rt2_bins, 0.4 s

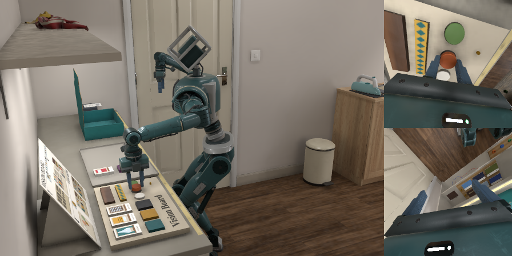R 280 -360 204, 0 0 -100, 0 100 0, 110. L 240 676 49, -1 0 -100, -90 -43 1, 38. Base. Camera -95 2038 767, 7 -94 -33, -100 -7 -2

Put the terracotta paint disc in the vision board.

0 128 128 128 128 128 128 0 128 128 120 128 128 128 186 128 128 128
